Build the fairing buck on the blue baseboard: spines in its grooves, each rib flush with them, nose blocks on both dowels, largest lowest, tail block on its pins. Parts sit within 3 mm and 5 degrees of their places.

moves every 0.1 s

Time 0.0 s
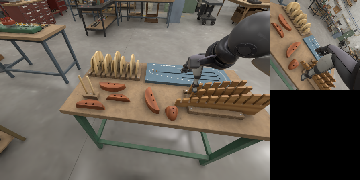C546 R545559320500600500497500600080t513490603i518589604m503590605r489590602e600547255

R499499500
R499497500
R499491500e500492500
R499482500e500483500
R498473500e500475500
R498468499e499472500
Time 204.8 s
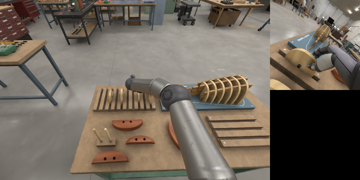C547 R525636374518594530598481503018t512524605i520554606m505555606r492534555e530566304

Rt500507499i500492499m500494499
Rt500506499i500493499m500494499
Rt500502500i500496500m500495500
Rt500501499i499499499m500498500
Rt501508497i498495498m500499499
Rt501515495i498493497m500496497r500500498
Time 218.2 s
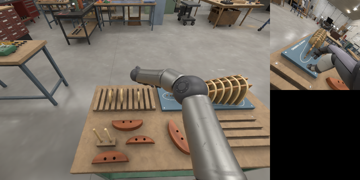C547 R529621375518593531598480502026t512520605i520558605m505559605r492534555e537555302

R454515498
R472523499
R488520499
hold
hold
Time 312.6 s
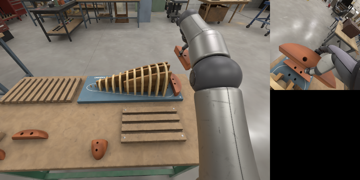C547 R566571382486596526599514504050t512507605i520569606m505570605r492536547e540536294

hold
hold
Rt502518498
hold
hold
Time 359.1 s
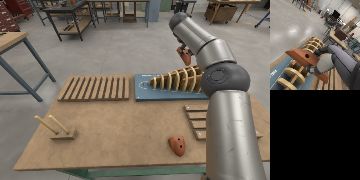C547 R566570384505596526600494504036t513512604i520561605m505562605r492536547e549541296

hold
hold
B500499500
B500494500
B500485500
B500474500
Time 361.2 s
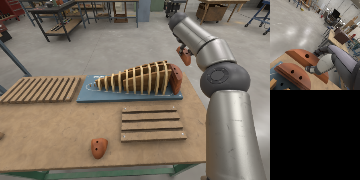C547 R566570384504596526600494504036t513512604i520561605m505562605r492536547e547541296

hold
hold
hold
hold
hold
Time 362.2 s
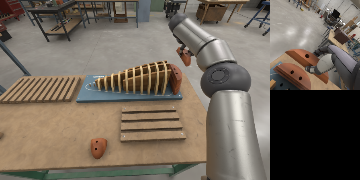C547 R566572384505596526600494504036t513512604i520561605m505562605r492536547e550541296

R490535499501500500500
R488539500
R488539500501499499500
R489535499
R492523499
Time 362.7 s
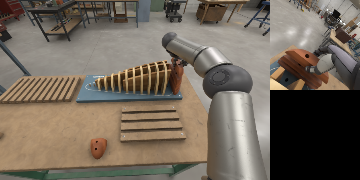C547 R562588384505596527600493505036t513512604i520561605m505562605r492536547e552542296

R495510498501500500500
hold
hold
R500498499
hold
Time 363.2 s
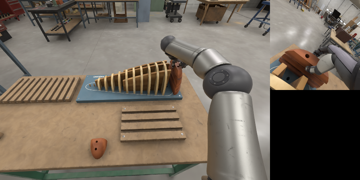C547 R561590384505596528600493505036t513512604i520561605m505562605r492536547e552543296

R500500500
R500503500
R500506500499500500500
R500507499
R499505499t500510499i500496499m500495499
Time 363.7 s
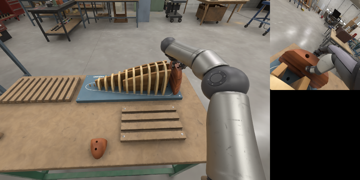C547 R562592384505596527600493505036t513512604i520561605m505562605r492536547e552544297

Rt501500500i500499500m500499500
Rt500499500i500502500m500501500
Rt500498500i500503500m500503500
R499499499t500497500i500504500m500504500
Rt500494500i500508500m500508500r500499502
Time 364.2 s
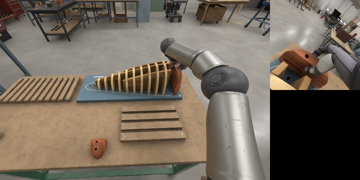C547 R561592384505596527600493505044t513509605i520565605m506565605r492536547e552544297

Rt500496500i500507500r500499504
Rt500499500r500500505
Rr500499505
Ri500501500r500499504
Rr500499504
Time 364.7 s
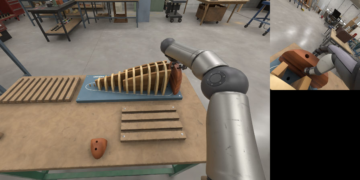C547 R561593384505596527600493505052t513507605i520571605m506571605r492534553e552544297

hold
hold
R499487498
R499476498t500496500i500505500m500504500e501495497
R500472498501496501500t500489500i500512500m500512500
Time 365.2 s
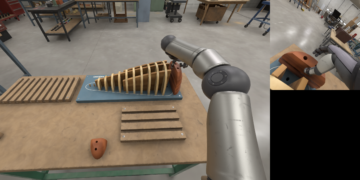C547 R561588384505596527600493505056t513505605i520574605m506573605r492534555e552543296

R502478499501492501500
R505487499502485502500
R507494499502480503500
R508498499502477504500
R509499499502476504500
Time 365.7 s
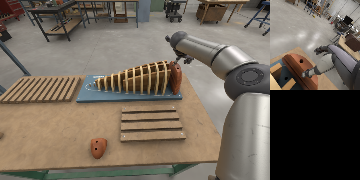C547 R564584384494595529595497530074t513496605i520583605m506583605r492534555e561539291

R508499499502476504500
R508499499502476503500
R508500499502477503500e531507485
R509500499502477503500
R509500500502476504500
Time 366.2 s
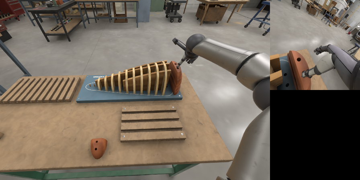C547 R567585384479594527579500561074t513496605i520583605m506583605r492534555e574540284

R509500500502476504500
R508500500502476504500
R508500500502477504500
R508500500502476503500
R509500500503476503500
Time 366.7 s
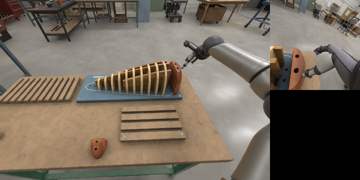C547 R571585385465592519553502585075t513496605i520583605m506583605r492534555e583546281

R509500500503476503500
R508500500503476504500
R508500500502476504500
R507501501502476503500
R507507501502478503500
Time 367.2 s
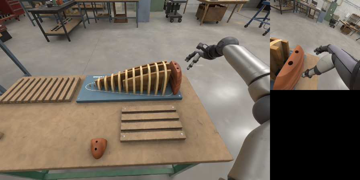C547 R574585385455589508520501598075t513496605i520583605m506583605r492534555e584554283

R505516501502480502500
R503532500501486502500
R501546499
R501558499
R500563498e508531497
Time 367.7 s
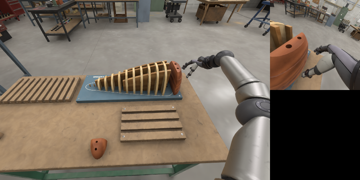C547 R576603385452588502505501600075t513496605i520583605m506583605r492534555e582564288

R499559499e504530499
R499550499
R500531499
hold
R499503498
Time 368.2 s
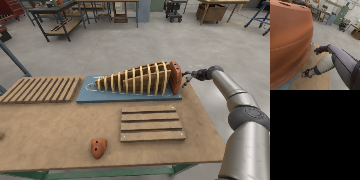C547 R576620385452588502505501600075t513496605i520583605m506583605r492534555e583574288

hold
R499499499
hold
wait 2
R494501499501500499500
R489503500501501499500
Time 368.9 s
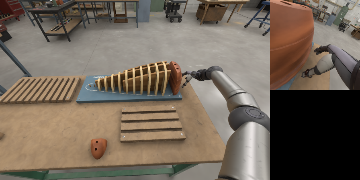C547 R575620385453588502505500600075t513496605i520583605m506583605r492534555e583574288

R487503500
R488501500
R490500499
R491500499
R491500499
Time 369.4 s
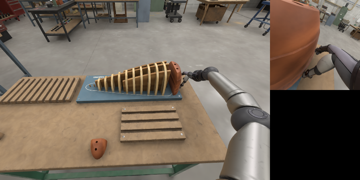C547 R571621385453588503506500600075t511496604i520583605m506583605r492534555e584573287

R491499499
R491499499
R491499498t502500500
R491499498
R491499499
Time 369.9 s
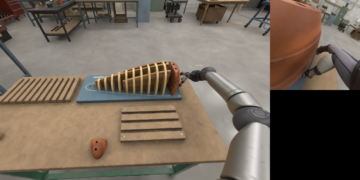C547 R568621385453588503506500600075t512496604i519583605m506583605r492534555e584572287

R491499499
R491499499t503500501
R491499498500499500500i501499501
R491499498
R491499499t502501500
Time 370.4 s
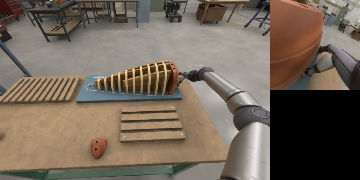C547 R565621385453588503505500600075t513495605i520584606m506583605r492534555e584572287

R491499499t501504501i500497501m500498500
R491499499t500511502i500494501m500494500r500500498
R491499499t500517502i500491501m500491500
R491499499t501516502r500500497
R492499499t501510500
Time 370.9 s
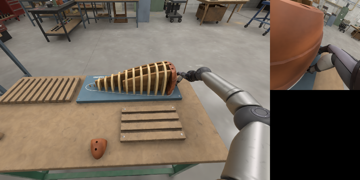C547 R562621385453588503505500600055t510508607i519577607m506575605r492534553e584571287

Rt502502499i500499500m500501500r500500498
Rt503497499i501501500m500504500r500500498
R502499499t503494499i501502499m500505500r500500498
R509498499t503493500m500504500r500500498
R512492499t503493500i501502500m500503500r500501499
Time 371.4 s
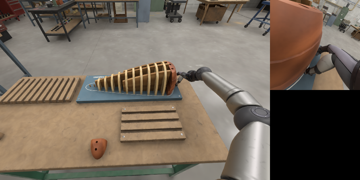C547 R563621385453588502505500600063t512503606i520579606m506579605r492534550e584571287

R512485499t501495500i500502500m500503500
R507474500t500494499i500503500m500504500r500499505
R502468499t500495499r500499505
R498468499r500499505
R495473499
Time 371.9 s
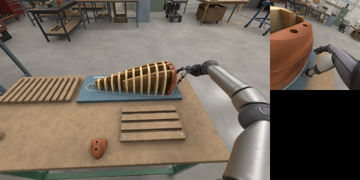C547 R565610385453588502505500600074t512496605i520583606m506583605r492533555e585567286

R493482499
R491491499
R491497499
R491499499
R491499499
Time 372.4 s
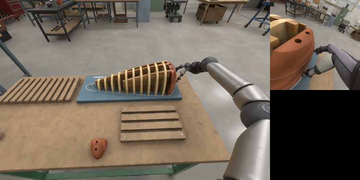C547 R562607385453588502505500600075t512496605i520583606m506583605r492533556e585564286

R491499498
Rt501500500
R497499499
R505499499
R511499497t502500500
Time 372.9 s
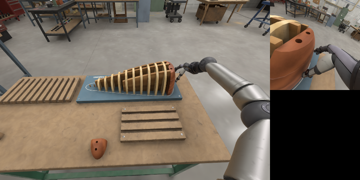C547 R562607384453588502505500600075t512495605i520583606m506583605r492533556e585564286

R515499488
R516500478
R515501468t499500500e527502469
R514502463t499500500
R513502462
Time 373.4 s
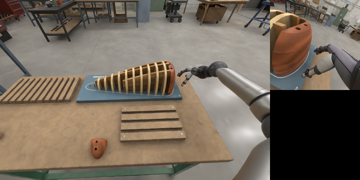C547 R569608374453588503505500600075t513496605i520583606m506583605r492533556e593564277

R511501465
R507501476
hold
R500500496
hold
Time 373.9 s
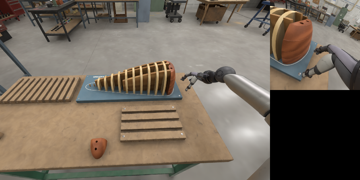C547 R571608366453588503505500600075t512496605i520583606m506583605r492533556e599564268

R499499499
hold
R499491499t500508500i500493500m500492500
R499477500t500511500i500489500m500489500
R498461499t500511500m500489500
R496449499t500510500i500491500m500488500
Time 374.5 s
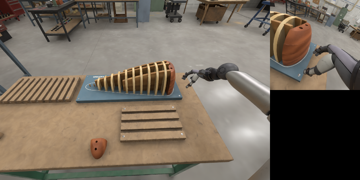C547 R571602366453588502505500600056t513505605i520573606m506574606r492533556e598563267

R488448496500499499500t500510500i500490500m500488500
R476455493501497497500t500510500i500490500m500495500
R462468490501494496500t500503500i500495500m500495500
R448481486502492495500t500503500i500497500e497491501
R440491484502491494500t500502499i500497499m500496499e496492503
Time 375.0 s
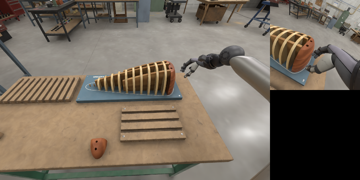C546 R560585363457590501499499600035t513515605i520563606m506563606r492533556e597556267

R436495483502491493500t501508499i500494499m500495499r500501498e494491505
R434496482502491494500t500501500i500500499m499500500r500501500
R434496482502491494500i500502500m500501500
R434496482502491494500r500500501
R434496482502490494500
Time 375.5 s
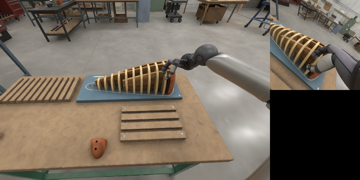C546 R533583356466594499486496599031t513518605i520561605m505561605r492534555e593550271

R434496482502490494500e478481518
R434496482502490494500e475481520
R434496482502491494500e471481521
R434496482502491493500e466479521
R434496482502491493500e462479520
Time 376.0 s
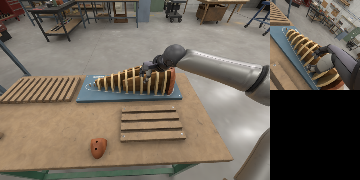C546 R505582348475597497472495596032t513517605i520562605m506561605r492534556e581542279

R434496481502491494500e459480519
R435497482502491494500e456481518
R435496482502491494500e453483517
R434496482502490494500e449485515
R434496481502490494500e447488513
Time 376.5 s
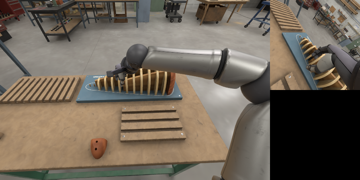C546 R478581341485599497458496591032t513517605i520562605m506561605r492534556e562533287

R434496481502491494500e444491511
R434496481502491494500e443493508
R434497482502491494500e441497506
R434497482502490494500e439500503
R439497483502491494500e442503500
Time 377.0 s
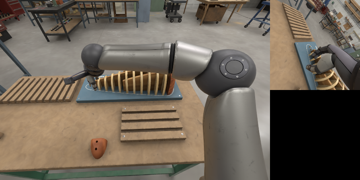C547 R450579333495600499446498584032t513517605i520562605m506561605r492534556e537531290

R446497484502492495500e449505497
R461498488502495496500
R478499493501497498500
R492499497
hold
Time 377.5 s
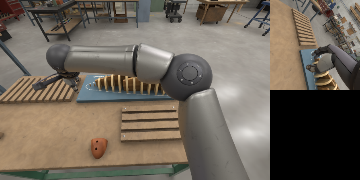C546 R435579329501600500439500580032t513517605i520562605m506561605r492534556e522532289

hold
hold
hold
R501500500
hold
hold
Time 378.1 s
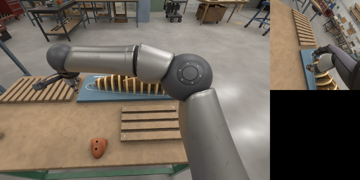C546 R435579329500600500439500580032t513517605i520562605m506561605r492534556e522532289

R500500500
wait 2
B499502500
B498508500
B495518500
B493527500
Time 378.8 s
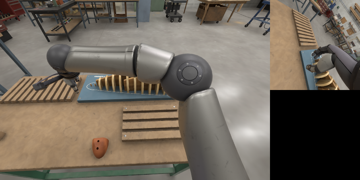C547 R435579329500600500439500580032t513517605i520562605m506561605r492534556e521532289

R496500498 B490536500
B488543499
B486550499
B484556500
B483561500
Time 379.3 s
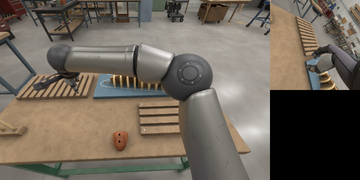C547 R435579329500600500439500580032t513517605i520562605m506561605r492534556e522532289

B482565499
B481567499
B481568500
B481568500
B482566499
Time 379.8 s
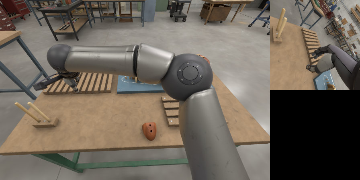C546 R435579329500600500439500580032t513517605i520562605m506561605r492534556e522532290

B482563499
B483559500
B485554500
B487548499
B489540499
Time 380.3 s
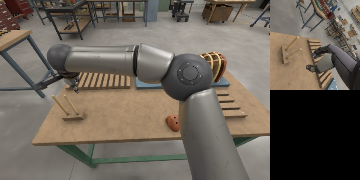C546 R436579329501600500439500580032t513517605i520562605m506561605r492534556e523532290

B491532500
B493523500
B496514500
hold
hold
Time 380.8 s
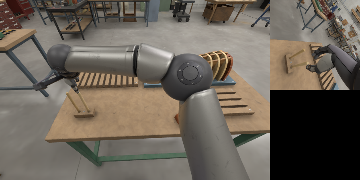C546 R436579329501600500439500580032t513517605i520562605m506561605r492534556e523532290

hold
hold
hold
hold
hold
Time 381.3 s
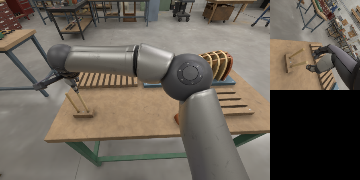C546 R435579329500600500439500580032t513517605i520562605m506561605r492534556e522532289

R500501499
R500507499
R500515498
R500520499500499500500
R500521499
